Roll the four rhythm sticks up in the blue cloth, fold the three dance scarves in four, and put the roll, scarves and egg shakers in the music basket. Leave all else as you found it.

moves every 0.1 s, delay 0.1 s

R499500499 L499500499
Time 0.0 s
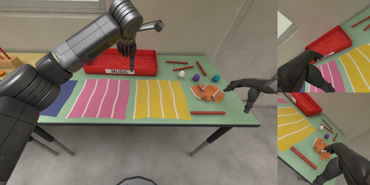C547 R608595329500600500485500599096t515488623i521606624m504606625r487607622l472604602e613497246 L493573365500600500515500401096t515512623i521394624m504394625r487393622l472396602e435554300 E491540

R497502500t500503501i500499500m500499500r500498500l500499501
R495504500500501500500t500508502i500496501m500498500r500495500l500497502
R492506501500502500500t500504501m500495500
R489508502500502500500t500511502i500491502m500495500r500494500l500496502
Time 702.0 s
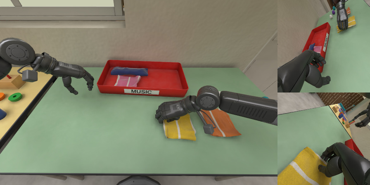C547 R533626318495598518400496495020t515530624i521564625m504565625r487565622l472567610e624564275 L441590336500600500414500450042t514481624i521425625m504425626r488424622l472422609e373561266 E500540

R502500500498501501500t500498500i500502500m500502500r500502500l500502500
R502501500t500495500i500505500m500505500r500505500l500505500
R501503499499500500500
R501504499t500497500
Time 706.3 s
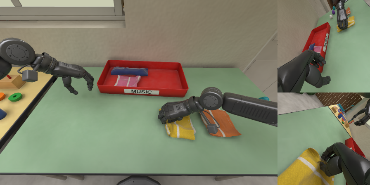C547 R537627318493599515400493495007t516540621i520562624m504563624r487561622l472562609e626565272 L441590336500600500414500450042t514481624i521425625m504425626r488424622l472422609e374561266 E500540

R503503500
R502503500500500501500t500502500r500499500l500499500
Rt501502500i500496499m500498500r500499500l500498500
hold
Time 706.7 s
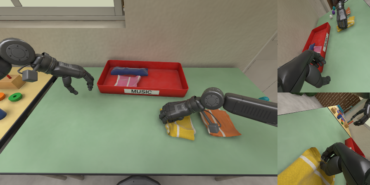C547 R537627319491599515400492495005t515541621i521561624m504562624r487559622l472562609e626566271 L441590336500600500414500450042t514481624i521425625m504425626r488424622l472422609e374561266 E500540

Rt501502500r500499500
Ri500496499m500498499r500498500
Rt501503499i500495499l501499500
hold
Rt501504499m500498500
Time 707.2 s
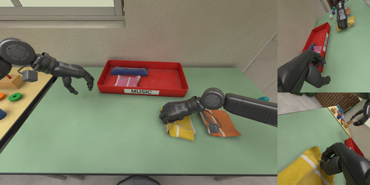C547 R537627319491598515400491495002t516542621i521560624m504560624r487557622l473559609e626566271 L441590336500600500414500450042t514481624i521425625m504425626r488424622l472422609e374561266 E500540

Ri500495499
Rr500499500
Rt501505499i500494499m500498500l500499501
R501503499r500498500
Rt501505498i499494498m500498499l500498500
Rt501506498i499493498m500497499r500498500l500498500
hold
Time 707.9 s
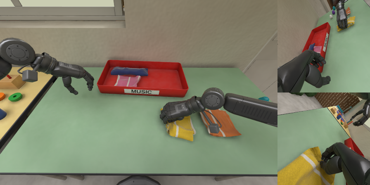C547 R537627318491598515400491495000t515543622i521558625m504558624r487555622l473557609e626566271 L441590336500600500414500450042t514481624i521425625m504425626r488424622l472422609e373561266 E500540

Rl500499500
Rr500499500
R500501500l500499500
R501502500
Ri500493498
hold
R500502499
Rt501507498m500498500
R500501499r500499500
Rl500499500
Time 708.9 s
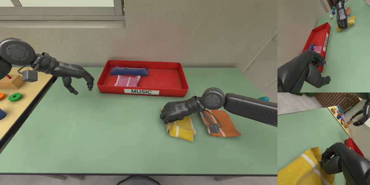C547 R537627318491598515400492495000t516543622i521558625m504557624r488553622l472555609e626566271 L441590336500600500414500450042t514481624i521425625m504425626r488424622l472422609e373561266 E500540

Ri500492497m500497499
Rt501506498i500493498m500498499r500499500
R500501499t501507497l500499500
R500499499t501508497i499492497m501497499
R501498500
R501496500t500504499i499495498m500499500
R500494500t500500501i500497499
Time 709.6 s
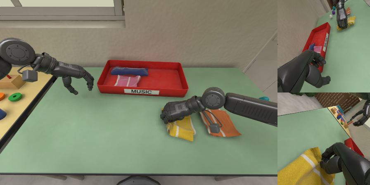C547 R537626318491598515400492495000t516543622i521557625m504556624r488552622l472554609e627565270 L441590336500600500414500450042t514481624i521425625m504425626r488424622l472422609e373561266 E500540

R499492499
R500490500t500501500r500499500
R500486500i500496499l500499500
R500483500t500503499
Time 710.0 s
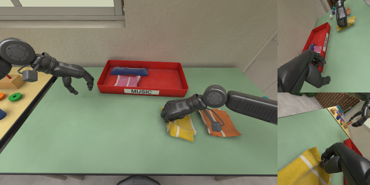C547 R537623318491598515400492495000t515542623i521556625m504555624r488552622l472554609e627564270 L441590336500600500414500450042t514481624i521425625m504425626r488424622l472422609e373561266 E500540

R500482499r500499500
R501483499m500499500
R502485499
R503488500
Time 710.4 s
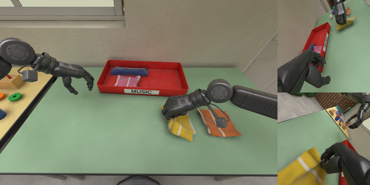C547 R537616318491598515400492495000t515542623i522556625m504555624r488551622l472553609e627562270 L441590336500600500414500450042t514481624i521425625m504425626r488424622l472422609e373561266 E500540

R504491500
R503494500
hold
hold
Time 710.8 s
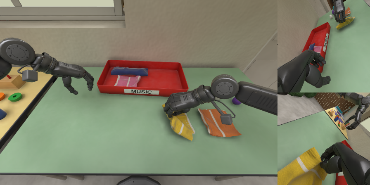C547 R539612318491598515400492495000t515542623i522556625m504555624r488551622l472553609e628561269 L441590336500600500414500450042t514481624i521425625m504425626r488424622l472422609e373561266 E500540

hold
R504497499
R507493499
R510489500
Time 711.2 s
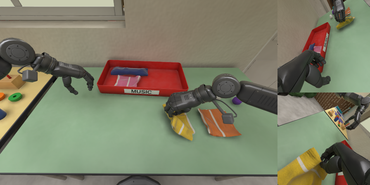C547 R540611318491599515400492495000t515542623i522556625m504555624r488551622l472553609e628561268 L441590336500600500414500450042t514481624i521425625m504425626r488424622l472422609e373561266 E500540

R511487500
R511485500
R511483501e503491494
R510483501500500498500
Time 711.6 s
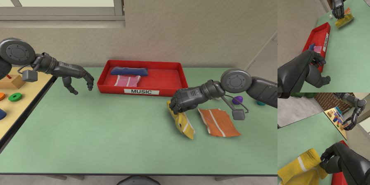C547 R544605318491598515400492495000t515542623i522556625m504555624r488551622l472553609e630559265 L441590336500600500414500450042t514481624i521425625m504425626r488424622l472422609e373561266 E500540

R509482501501500497500
R507482502501500496500
R506481503502501496500
R505481504502501496500
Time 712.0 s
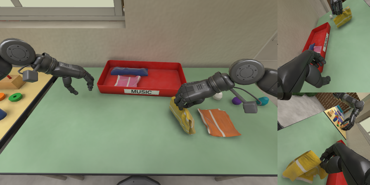C547 R547598320495599516400496495000t515542623i522555625m504555624r488551622l472553609e631556264 L441590336500600500414500450042t514481624i521425625m504425626r488424622l472422609e373561266 E500540

R503480505503501495500
R501480507502500495500
R499480507502501495500
R499481507502501496500
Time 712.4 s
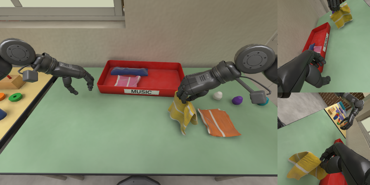C547 R549590322501598519400502496000t515542623i522555625m504555624r488551622l472553609e630553266 L441590336500600500414500450042t514481624i521425625m504425626r488424622l472422609e373561266 E500540

R499482507502501497500
R499486507502501497500
R499490505
R498495502501500499500
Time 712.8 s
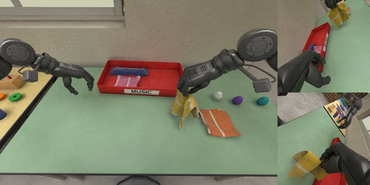C547 R548582326506597522400507498000t515542623i522555625m504555624r488551622l472553609e627549270 L441590336500600500414500450042t514481624i521425625m504425626r488424622l472422609e373561266 E500540

R499498500
R500500500
hold
hold
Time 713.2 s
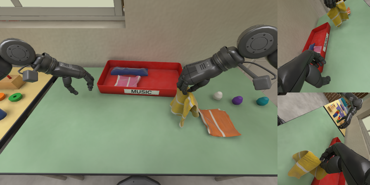C547 R548582326507597522400507498000t515542623i522555625m504555624r488551622l472553609e627549271 L441590336500600500414500450042t514481624i521425625m504425626r488424622l472422609e373561266 E500540

hold
hold
hold
hold
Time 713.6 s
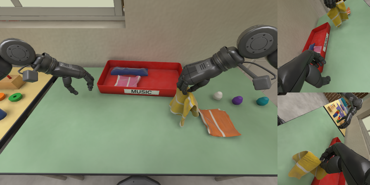C547 R548582326507597522400507498000t515542623i522555625m504555624r488551622l472553609e627549271 L441590336500600500414500450042t514481624i521425625m504425626r488424622l472422609e373561266 E500540

hold
R499492502e499493501
R498484506500500501500
R497477510501500501500
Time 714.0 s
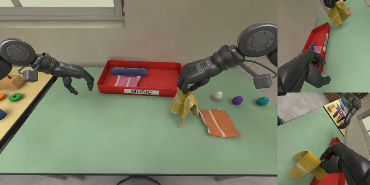C547 R548580327506597522400507498000t515542623i522555625m504555624r488551622l472553609e627548271 L441590336500600500414500450042t514481624i521425625m504425626r488424622l472422609e373561266 E500540

R496475513501501502500
R496474517501501502500
R496476520501501502500
R496482523
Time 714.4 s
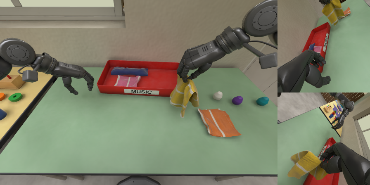C547 R546569334504597523400504499000t515542623i522555625m504555624r488551622l472553609e622544276 L441590336500600500414500450042t514481624i521425625m504425626r488424622l472422609e373561266 E500540

R496486526502501501500
R495489529503501500500e484492517
R496490531e483492517
R496492533503500500500e481492518
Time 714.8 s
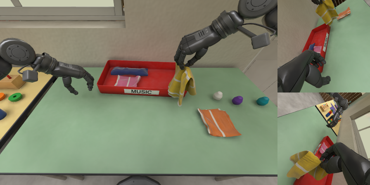C547 R544564344504597525400504500000t515542623i522555625m504555624r488551622l472553609e618542281 L441590336500600500414500450042t514481624i521425625m504425626r488424622l472422609e373561266 E500540

R496494535503501500500
R496495535503501500500t501504499
R497498535t501505498i499496499m500499500
R497500536502501500500t501507498i499495499
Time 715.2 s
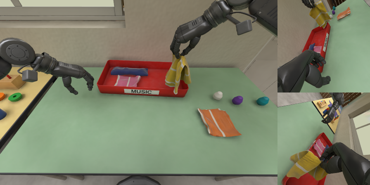C547 R543561358504596528400504501000t515542623i522556625m504555624r488551622l472553609e609539289 L441590336500600500414500450042t514481624i521425625m504425626r488424622l472422609e373561266 E500540

R497502538502501500500t501508497i499494498m500498499l500499500
R497502540503501500500t502510496i499493497r500499500
R497503539t502511496i499492497m500497499e466496519
R497504533e468497515
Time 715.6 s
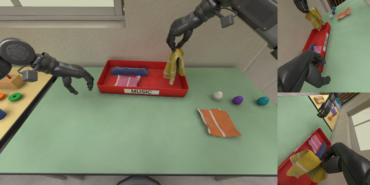C547 R542561374504595530400503502000t515543623i521556625m504554624r488551622l472552609e598539297 L441590336500600500414500450042t514481624i521425625m504425626r488424622l472422609e373561266 E500540

R497505525502501499500e474497511
R498510516t502511496
R499516508500500500500t502507498i500494498m501500500
R500526504t501503499i500496499
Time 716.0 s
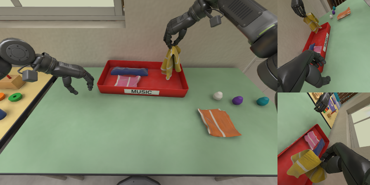C547 R540565384505595531400504503000t514542623i520555625m504553624r488550622l472552609e587538302 L441590336500600500414500450042t514481624i521425625m504425626r488424622l472422609e374561266 E500540

R500530503499500500500m500501500
R500528501
R500522499499500500500
R500513499
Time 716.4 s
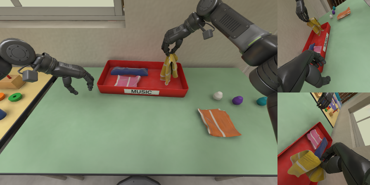C547 R540576385505595530400504503000t514542624i521555625m504554624r488550622l472552609e587544303 L441590336500600500414500450042t514481624i521425625m504425626r488424622l472422609e374561266 E500540

R500505499
hold
hold
hold
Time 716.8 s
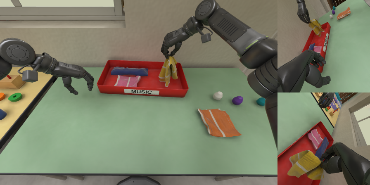C547 R540578385504596529400504503000t514542624i521555625m504554624r488550622l472552609e587546303 L441590336500600500414500450042t514481624i521425625m504425626r488424622l472422609e374561266 E500540

hold
hold
R501499498
hold
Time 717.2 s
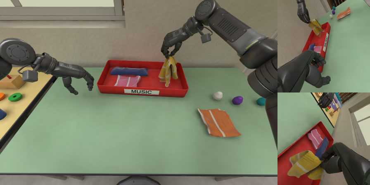C547 R540578385504596529400504503000t514542624i521555625m504554624r488550622l472552609e587546303 L441590336500600500414500450042t514481624i521425625m504425626r488424622l472422609e374561266 E500540

hold
hold
hold
hold
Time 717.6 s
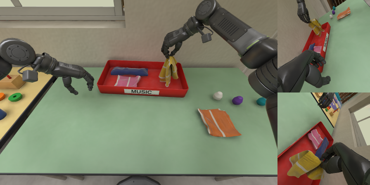C547 R540578385504596529400504503000t514542624i521555625m504554624r488550622l472552609e588546303 L441590336500600500414500450042t514481624i521425625m504425626r488424622l472422609e374561266 E500540

hold
hold
hold
hold
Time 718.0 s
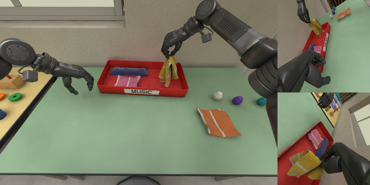C547 R540578385504596529400504503000t514542624i521555625m504554624r488550622l472552609e588546303 L441590336500600500414500450042t514481624i521425625m504425626r488424622l472422609e374561266 E500540

hold
R503503499
R507506499
R509509499
R507510499
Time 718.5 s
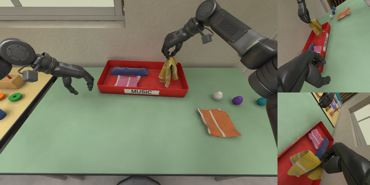C547 R541579385504596529400504503000t514542624i521555625m504554624r488550622l472552609e588547303 L441590336500600500414500450042t514481624i521425625m504425626r488424622l472422609e374561266 E500540

R504511499
R499511499500501501500
R493510499
R489509499
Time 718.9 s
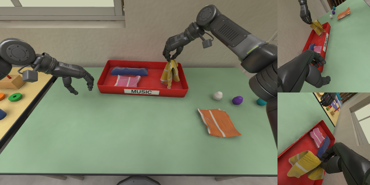C547 R542584385504596529400503503000t514542624i521555625m504554624r488550622l472552609e590550303 L441590336500600500414500450042t514481624i521425625m504425626r488424622l472422609e374561266 E500540

R487510498e497500502
R488511498500500499500e497500501
R491511499500500498500
R492512499
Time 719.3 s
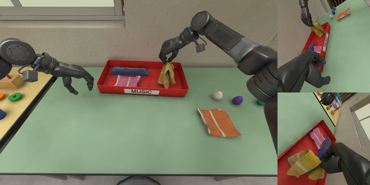C547 R538587385504596529400504504000t514542624i521555625m504554624r488550622l472552609e589550303 L441590336500600500414500450042t514481624i521425625m504425626r488424622l472422609e374561266 E500540

R493514499500500498500
R493514499
R492513499501500498500
R492513499
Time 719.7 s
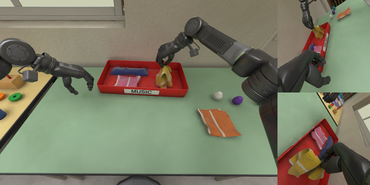C547 R535593385507596529400506503000t514542624i521555625m504554624r488550622l472552609e587553304 L441590336500600500414500450042t514481624i521425625m504425626r488424622l472422609e374561266 E500540

R492513499500500498500
R493513499
R493512499500500499500
R494511499500500499500
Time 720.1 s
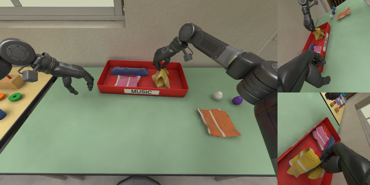C547 R532598385509595529400508503000t514542624i521555625m504554624r488550622l472552609e585554305 L441590336500600500414500450042t514481624i521425625m504425626r488424622l472422609e374561266 E500540

R495508499
R497506499500500499500
R498504499
hold
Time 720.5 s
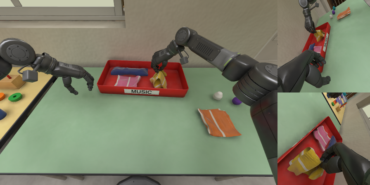C547 R530601385510595529401510503000t514542624i521555625m504554624r488550622l472552609e584556305 L441590336500600500414500450042t514481624i521425625m504425626r488424622l472422609e374561266 E500540

hold
hold
R498502498500499500500
R496504499500498499500
R493506499501497499500
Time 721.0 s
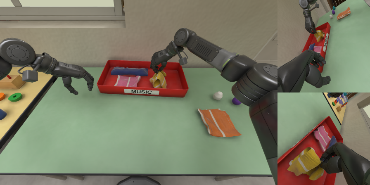C547 R529602385511595529401510503000t514542624i521555625m504554624r488550622l472552609e583556305 L441590336500600500414500450042t514481624i521425625m504425626r488424622l472422609e374561266 E500540

R492507499501496498500
R491508498500495498500
R490509499500495498500
R490510499500495499500
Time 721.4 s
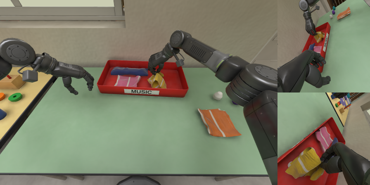C547 R525606385511595530401513496000t514542624i521555625m504554624r488550622l472552609e579557307 L441590336500600500414500450042t514481624i521425625m504425626r488424622l472422609e374561266 E500540

R491510499500496499500
R492510499500496499500
R492511499501495498500
R492511499501495498500
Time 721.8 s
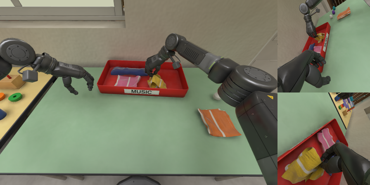C547 R522609385511595530401514491000t514542624i521555625m504554624r488550622l472552609e575559308 L441590336500600500414500450042t514481624i521425625m504425626r488424622l472422609e374561266 E500540

R492511499501496499500
R494511499500496499500
R494510498500497499500
R496508499500497499500
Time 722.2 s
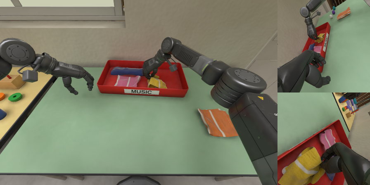C547 R518614385511594531403516485000t514542624i521555625m504554624r488550622l472552609e571561308 L441590336500600500414500450042t514481624i521425625m504425626r488424622l472422609e374561266 E500540

R497506499
hold
R500501499
hold
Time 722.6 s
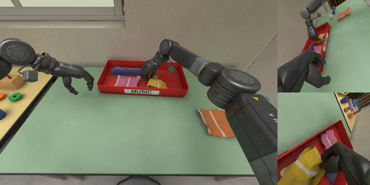C547 R517616385511594532403517483000t514542624i521555625m504554624r488550622l472552609e569562309 L441590336500600500414500450042t514481624i521425625m504425626r488424622l472422609e374561266 E500540

hold
R499503499
R497505499
R495507499500501500500e496500501
R494508499
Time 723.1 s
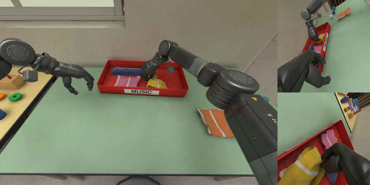C547 R516617385511594531403517483000t514542624i521555625m504554624r488550622l472552609e568563309 L441590336500600500414500450042t514481624i521425625m504425626r488424622l472422609e374561266 E500540

R494509499501502501500
R495509499
R496509500500502501500
R496508500500502501500
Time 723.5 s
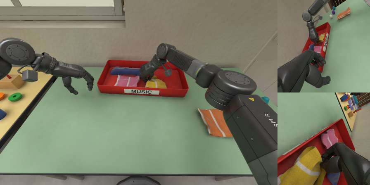C547 R514621385511594531402516486000t514542624i521555625m504554624r488550622l472552609e566564309 L441590336500600500414500450042t514481624i521425625m504425626r488424622l472422609e374561266 E500540

R496508499500502501500
R497507499500502501500
R498506499500502501500
R499505499
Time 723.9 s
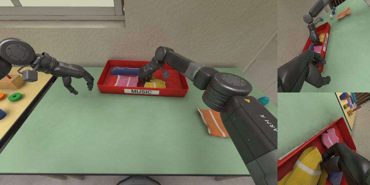C547 R512623385511594531402515488000t514542624i521555626m504554624r488550622l472552609e566566309 L441590336500600500414500450042t514481624i521425625m504425626r488424622l472422609e374561266 E500540

hold
R500501499
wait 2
Rl500499500
Rt501503499r500501500l500501500
Rt501500500i500498499m500501501r500503500l500503500
Rt501494501i500503500m500505501r500508500l500507500
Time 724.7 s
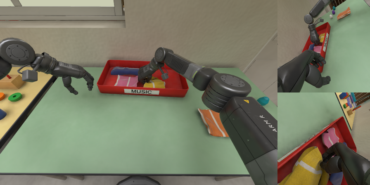C547 R512624385511594531402515489000t514542624i521556626m504554624r488550622l472552609e566566308 L441590336500600500414500450042t514481624i521425625m504425626r488424622l472422609e374561266 E500540

R500499499t501496501i500501500m500502501r500506500l500505500
R500498499t501490501i500507500m500506500r500508500l500508500
R500497499t500497500i500502500m500501500r500502500l500503500
R500496499t500494500i500505500m500506500r500506500l500507500
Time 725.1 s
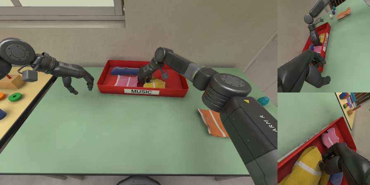C547 R512624385511594531402515489009t515535625i521559625m504559625r488559622l472560609e566566308 L441590336500600500414500450042t514481624i521425625m504425626r488424622l472422609e374561266 E500540

R499494499t500499500i500502500m500502500r500502500l500503500
R499493499t500494500i500505500m500506500r500507500l500507500
R499492499t500498500i500502500m500502500r500502500l500502500
R499490499t500494500i500505500m500505500r500506500l500505500
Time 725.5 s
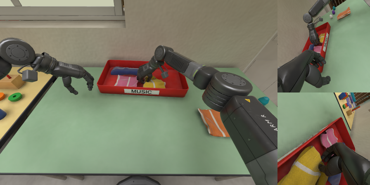C547 R511622385511594531402515489015t515532625i521562625m504562625r487562622l472565609e566565309 L441590336500600500414500450042t514481624i521425625m504425626r488424622l472422609e374561266 E500540

R499488499t500499500i500501500m500501500r500501500l501500500
R499486499500502501500t500494500i500505500m500505500r500506500l501506500
R500485499499504502500t500499500i500501500m500501500r500501500l500501500
R501484499499506503500t500494500i500506500m500506500r500506500l500506500
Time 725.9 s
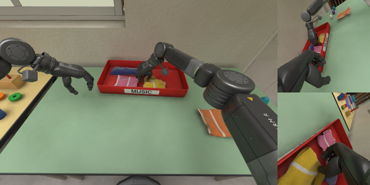C547 R511616385511595531401514490026t515526625i521567625m504567625r487568622l473570610e567562309 L441590336500600500414500450042t514481624i521425625m504425626r488424622l472422609e374561266 E500540

R501484499499506503500i500504500e507489500
R501485499499506502500
R500488498499505501500
R501493498499503501500
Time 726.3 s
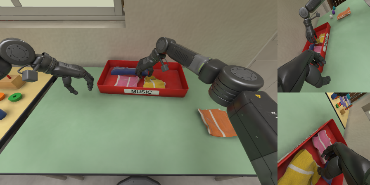C547 R511610385510595528401511498035t515522624i521572625m504572625r487573622l473574610e569559309 L441590336500600500414500450042t514481624i521425625m504425626r488424622l472422609e374561266 E500540

R501497499
hold
hold
hold
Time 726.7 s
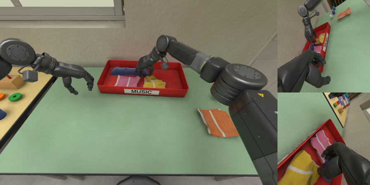C547 R511609385510596527401510500035t515522624i521572625m504572625r487573622l473574610e569558309 L441590336500600500414500450042t514481624i521425625m504425626r488424622l472422609e374561266 E500540

R504488496500502501500t500498500i500502500m500501500r500501500l500502500
R508475493499505502500m500502500r500502500
R513467489498508503500t500497500i500503500m500503500r500503500l500503500
R517470486497510503500r500502500
